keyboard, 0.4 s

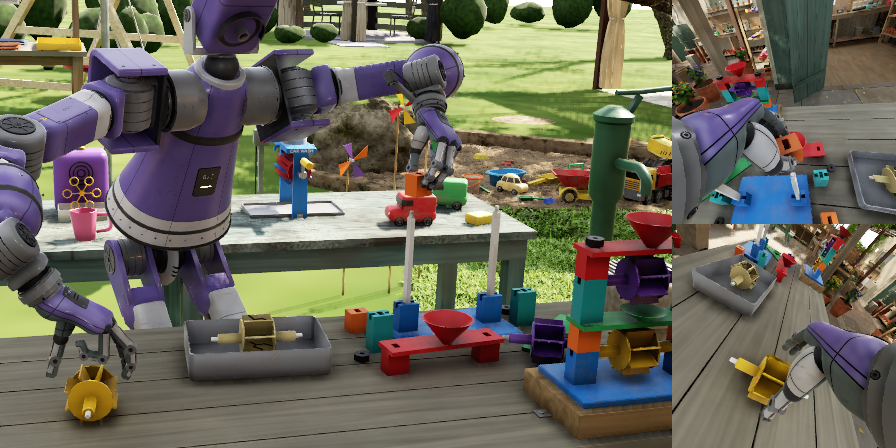R -345 586 1333, 0 100 6, 99 0 12, 93, tips 15 -8 124, 24 101 125, 6 100 126, -10 40 67. L 166 360 1704, -32 91 -25, -61 0 79, 25, tips 16 -27 124, 24 -67 125, 6 -66 124, -10 -43 55. Base. Camera 665, 1 25 97, 100 -4 0

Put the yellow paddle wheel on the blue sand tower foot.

R> f25 w2 x9 thumb 0 5 0 index 0 -6 -1 middle 0 -4 0 L> x15 index 1 -1 1
